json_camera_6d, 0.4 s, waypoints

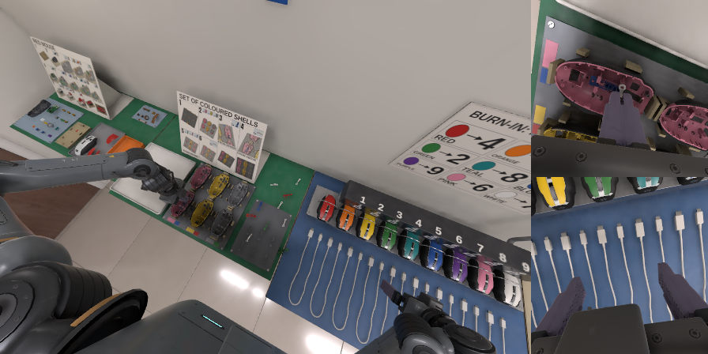R 423 361 547, 14 10 99, 91 38 -17, 94. L -356 93 771, 0 41 91, 24 -88 40, 2. Base. Head 25 66. Camera 794, 0 -41 -91
{"right": {"position": [0.423, 0.361, 0.547], "rotation": [0.394, -0.918, 0.036, 0.908, 0.383, -0.168], "gripper": 0.094}, "left": {"position": [-0.356, 0.093, 0.771], "rotation": [-0.971, -0.219, 0.100, 0.241, -0.885, 0.399], "gripper": 0.002}, "base": [0.000, 0.000, 0.000], "head": [0.436, 1.150]}

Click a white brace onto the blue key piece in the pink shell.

{"right": {"position": [0.423, 0.361, 0.547], "rotation": [0.394, -0.918, 0.036, 0.908, 0.383, -0.168], "gripper": 0.094}, "left": {"position": [-0.355, 0.095, 0.775], "rotation": [-0.971, -0.219, 0.100, 0.241, -0.885, 0.399], "gripper": 0.000}, "base": [0.000, 0.000, 0.000], "head": [0.434, 1.151]}
